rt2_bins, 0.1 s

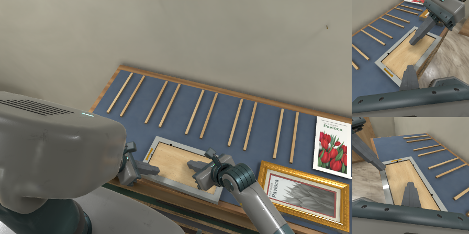R 512 -33 59, 38 62 -68, 85 -52 0, 0. L 443 76 68, 44 -47 -77, -73 -69 0, 0. Base. Camera -16 -173 1004, 59 22 -78, 34 -94 -1

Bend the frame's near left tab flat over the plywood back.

0 128 128 125 128 128 128 255 129 128 126 128 128 128 255 128 128 128
